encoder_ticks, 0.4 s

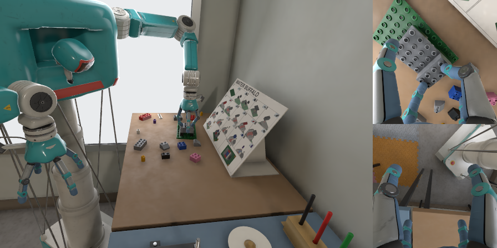R joints 49 54 -74 135 59 -86 -1, 271 -201 111, 0 1 -100, 0 100 1, 126, tips 0 -73 123, 72 0 123, 0 72 123, -72 0 123. L joints 64 77 -101 115 72 -50 -93, 341 378 66, 1 -1 -100, 87 49 0, 37, tips 0 22 124, 75 0 122, 0 -28 125, -76 0 122. Torso joints 525. Base. Camera 738 -415 478, -41 81 -42, 88 48 6
2602,2666,1206,3579,2718,1066,2035,126,0,-73,123,72,0,123,0,72,123,-72,0,123,2777,2927,895,3356,2864,1474,985,37,0,22,124,75,0,122,0,-28,125,-76,0,122,525,0,0,2048

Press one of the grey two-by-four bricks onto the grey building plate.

2605,2663,1207,3576,2723,1064,2035,126,0,-73,123,72,0,123,0,72,123,-72,0,123,2766,2908,890,3318,2901,1491,946,22,0,-14,99,76,0,121,0,22,86,-76,0,122,524,0,0,2048
